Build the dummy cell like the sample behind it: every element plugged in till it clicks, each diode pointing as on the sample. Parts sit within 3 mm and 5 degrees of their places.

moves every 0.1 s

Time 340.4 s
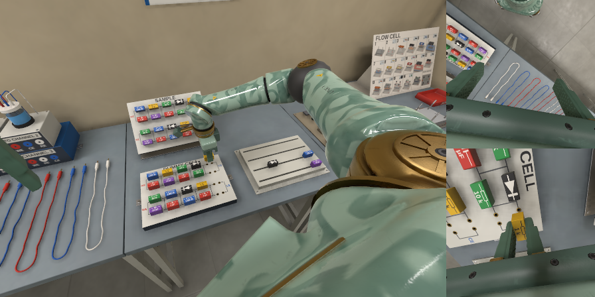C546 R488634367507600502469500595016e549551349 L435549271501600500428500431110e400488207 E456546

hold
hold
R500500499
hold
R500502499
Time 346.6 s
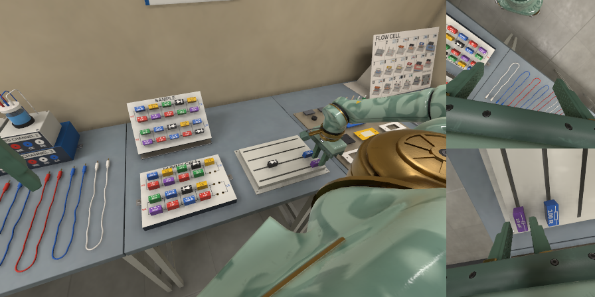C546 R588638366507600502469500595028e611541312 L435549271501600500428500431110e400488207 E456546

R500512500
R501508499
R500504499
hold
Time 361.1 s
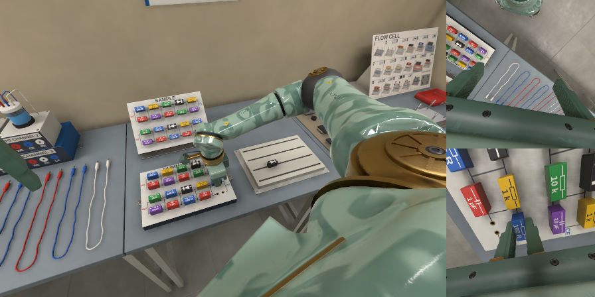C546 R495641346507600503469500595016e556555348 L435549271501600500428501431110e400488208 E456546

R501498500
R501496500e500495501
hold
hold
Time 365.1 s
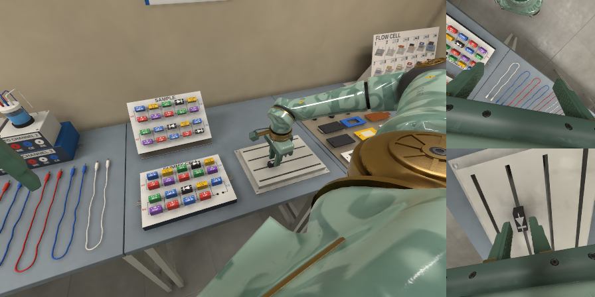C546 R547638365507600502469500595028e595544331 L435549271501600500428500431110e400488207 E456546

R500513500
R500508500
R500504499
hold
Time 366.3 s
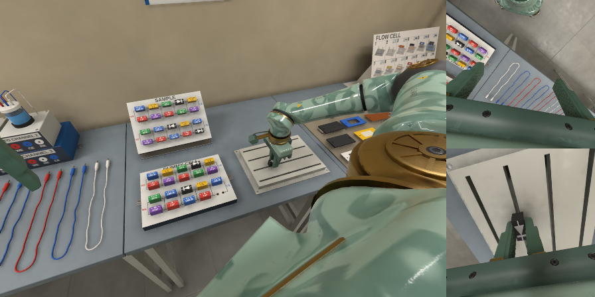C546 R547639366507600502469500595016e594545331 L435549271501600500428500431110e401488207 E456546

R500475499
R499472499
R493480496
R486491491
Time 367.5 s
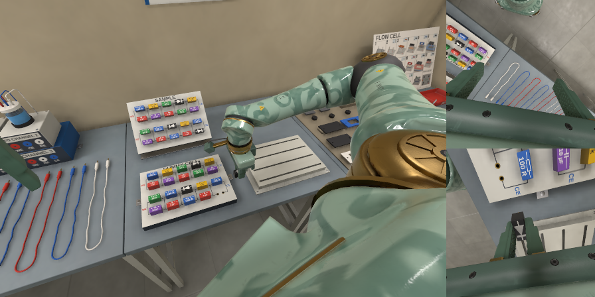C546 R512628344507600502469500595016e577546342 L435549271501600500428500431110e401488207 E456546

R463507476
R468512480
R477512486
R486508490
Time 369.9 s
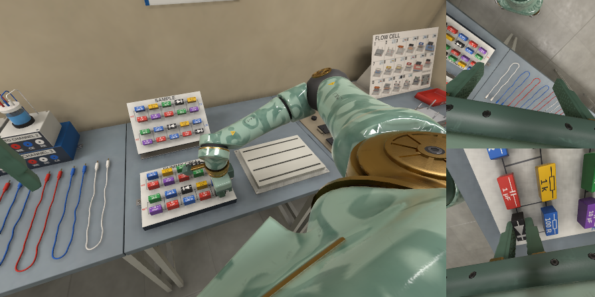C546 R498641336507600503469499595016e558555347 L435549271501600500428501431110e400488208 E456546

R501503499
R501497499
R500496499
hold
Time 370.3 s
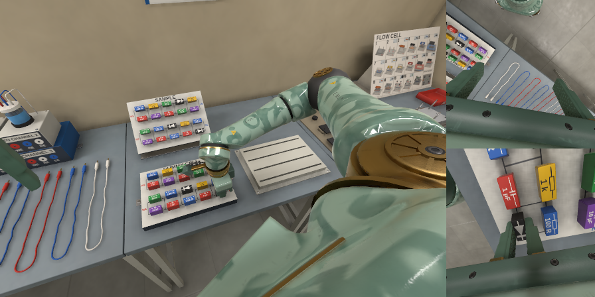C546 R499641335507600502469500595016e559555347 L435548271501600500428500431110e401488207 E456546

R500496499
hold
R500496499500500500512
hold
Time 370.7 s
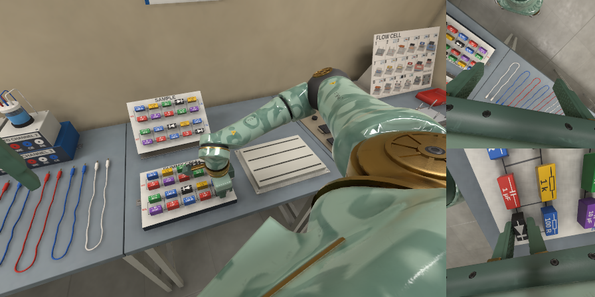C546 R498641335507600502469500595028e559555347 L435548271501600500428500431110e401488207 E456546

hold
hold
R500498500
R500489500
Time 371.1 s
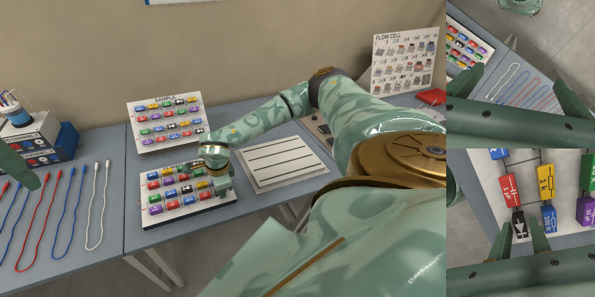C546 R498639335507600502469500595028e559554347 L435549271501600500428500431110e401488207 E456546

R501481500
R507481501
R513483503
R522479505
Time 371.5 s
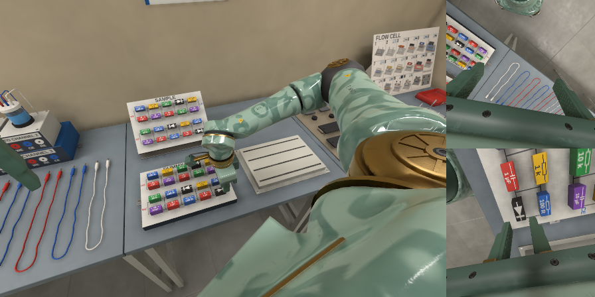C546 R503631336507600503468500595028e564550346 L435549271501600500428501431110e401488207 E456546

R530473507
R534469507
R534469507
R532471508
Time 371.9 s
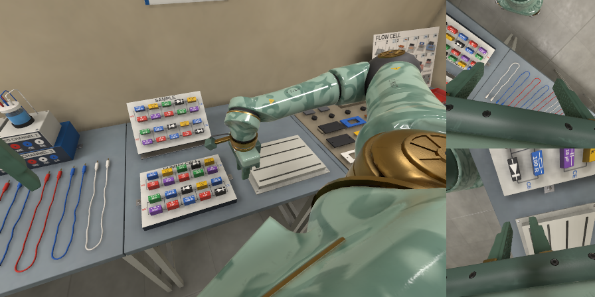C546 R517617340506600503469499595028e581544340 L435549271501600500428501431110e400488207 E456546

R528475507
R521481505
R513488503
R506495501
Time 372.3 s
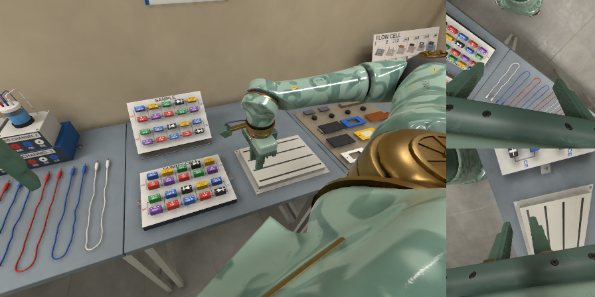C546 R525610341506600502468500595028e592542333 L435549271501600500428501431110e400488207 E456546

hold
hold
R500499500
hold
R496500501500500500472
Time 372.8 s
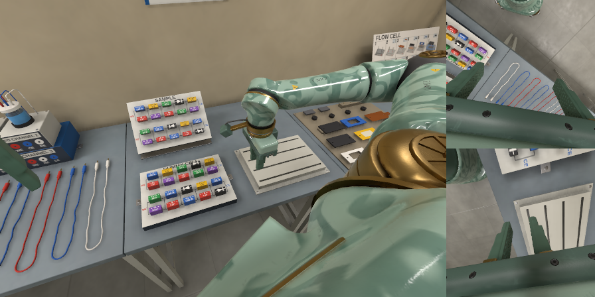C546 R525610341507600502468500595028e592542333 L435549271501600500428500431110e401488207 E456546

R490502503
R480505505500500501500
R468507507499500502500
R461509509e463501522
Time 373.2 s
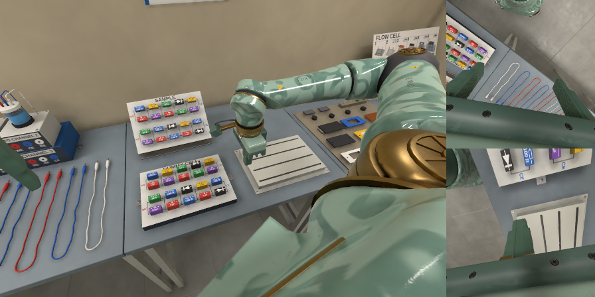C546 R516612344506600501469500595000e584542339 L435548271501600500428500431110e400488207 E456546

R458511511500500502500e458500521
R457513511e459502518
R458514510500500502500e459506514
R459517510500500502500e462511510
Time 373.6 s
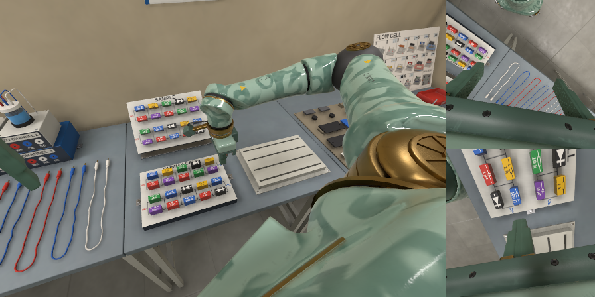C546 R498618348504600501469500595000e566543347 L435548271501600500428500431110e401488207 E456546

R461521509500500502500e463514507
R465524508500500502500e465513505
R470524507500500502500
R478521505500500502500
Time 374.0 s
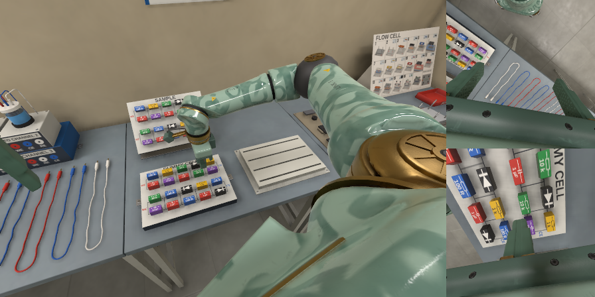C546 R482628352502600500469501595000e549549349 L435549271501600500428500431110e401488207 E456546

R488516503500500502500
R495509502
hold
R500500500
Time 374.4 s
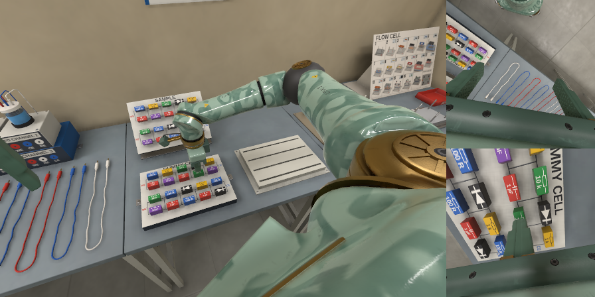C546 R478633353500600500469500595000e546552349 L435549271501600500428500431110e401488207 E456546

hold
R501500500
R501502500
R500506499
R500509499
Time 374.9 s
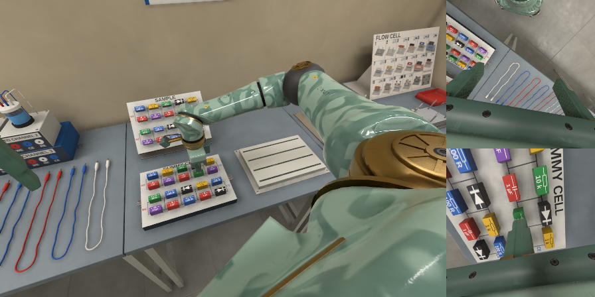C546 R478634353500600500469500595000e545553349 L435549271501600500428500431110e400488207 E456546

R500511500
R501511500
R501515500
R501515500
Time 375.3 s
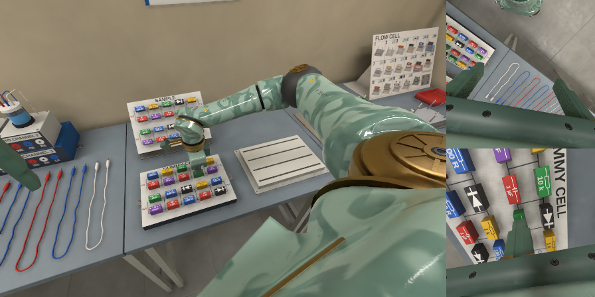C546 R478636353500600500469500595000e545554349 L435549271501600500428501431110e400488207 E456546

R499501501500500500510
R499501501500500500505
hold
hold
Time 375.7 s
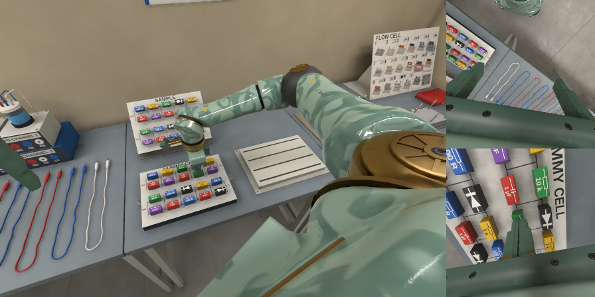C546 R478636353500600500469500595000e545554348 L435549271501600500428500431110e401488207 E456546

hold
R501498499
R501496498500500500528
R501496499
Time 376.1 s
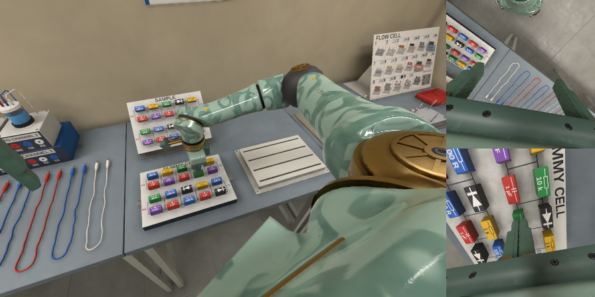C546 R478635353500600500469500595011e545554349 L435549271501600500428500431110e401488207 E456546

hold
hold
R500501500
R500506500
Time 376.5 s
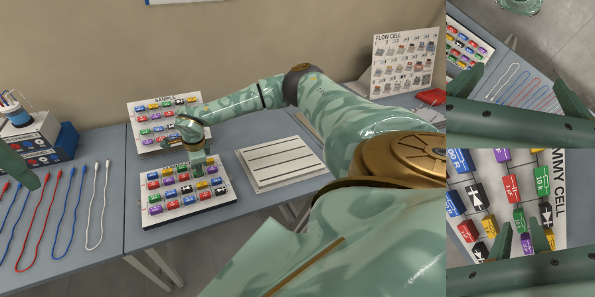C546 R478635353500600500469500595028e546553349 L435549271501600500428500431110e401488207 E456546

R500511499
R500512499
R500510499
R500506500
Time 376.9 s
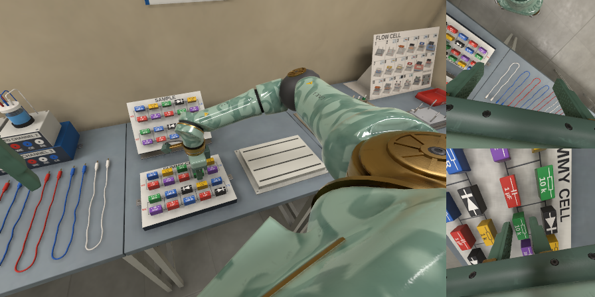C546 R478640353500600500469500595028e544556348 L435549271501600500428500431110e401488207 E456546

hold
hold
R501500499500500500472
hold
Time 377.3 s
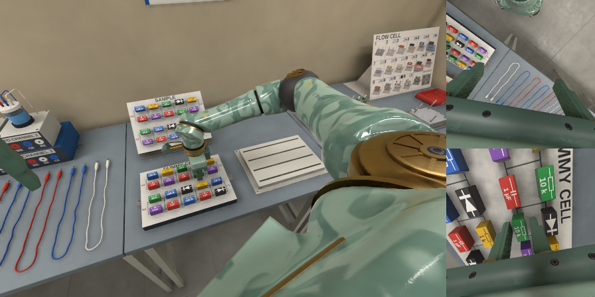C546 R478641353500600500469500595026e544556348 L435549271501600500428500431110e401488207 E456546

hold
hold
R500499499
R500498500
R500497500
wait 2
R500497499500500500512
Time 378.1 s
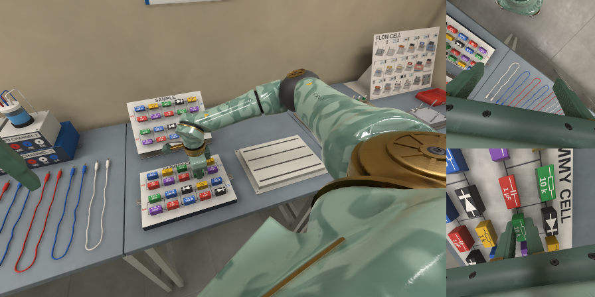C546 R478641353500600500469500595016e544556348 L435549271501600500428500431110e401488207 E456546

hold
hold
hold
R501494500
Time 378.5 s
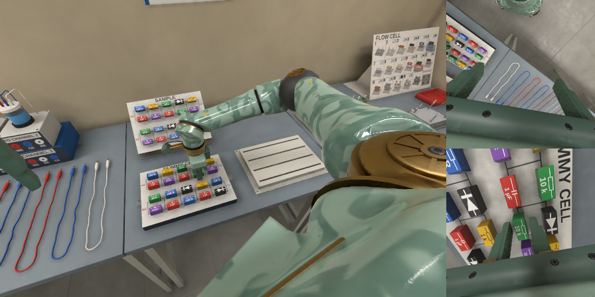C546 R478640353500600500469500595028e544556348 L435549271501600500428500431110e401488207 E456546

R500484500
R503480500
R510485500
R520486501
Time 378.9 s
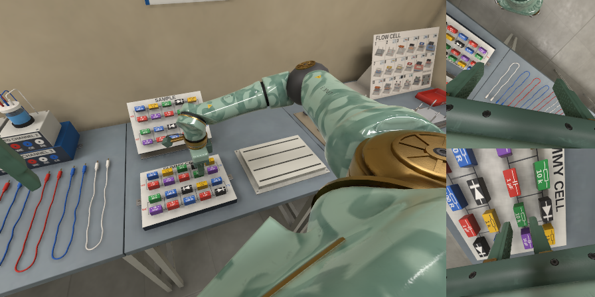C546 R481632353500600500469500595028e548552349 L435549271501600500428501431110e401488207 E456546

R530481502
R537477502
R539476501
R539475501
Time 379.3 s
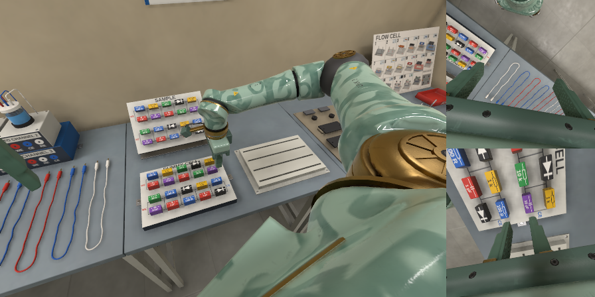C546 R497623354500600500469500595028e564547347 L435549271501600500428501431110e400488207 E456546

R539475502
R538476502
R534478502
R527482502
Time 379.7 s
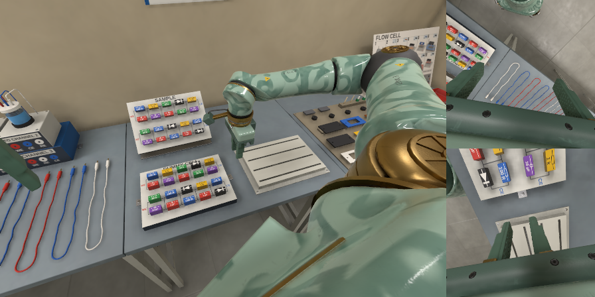C546 R513613355499600500469500595028e581542340 L435549271501600500428501431110e400488207 E456546

R519488501
R511494500
R504497500
hold
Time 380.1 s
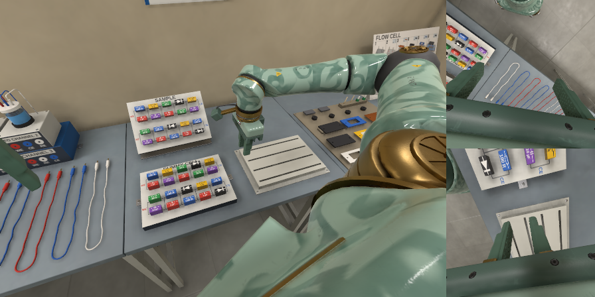C546 R517610355500600500469500595028e586541337 L435549271501600500428500431110e400488207 E456546

hold
R500500500
hold
hold
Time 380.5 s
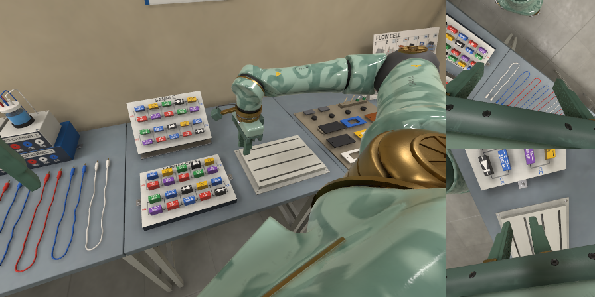C546 R517610355500600500469500595028e586541338 L435549271501600500428500431110e401488207 E456546

hold
hold
hold
hold
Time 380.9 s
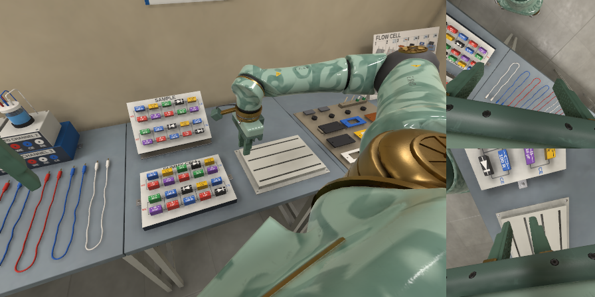C546 R517610355500600500469500595028e586541337 L435549271501600500428500431110e401488207 E456546

done
